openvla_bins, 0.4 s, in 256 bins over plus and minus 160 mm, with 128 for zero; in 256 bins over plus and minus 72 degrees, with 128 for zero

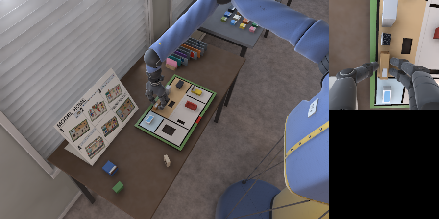R -41 -37 1529, 5 59 81, 85 40 -34, 28, tips 0 -26 176, 15 25 178, -15 25 178. Base. Camera 1285, 1 -57 -82

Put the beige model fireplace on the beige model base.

129 115 103 128 127 127 49 128 127 129 128 128 128 128 128 128 128 128 128
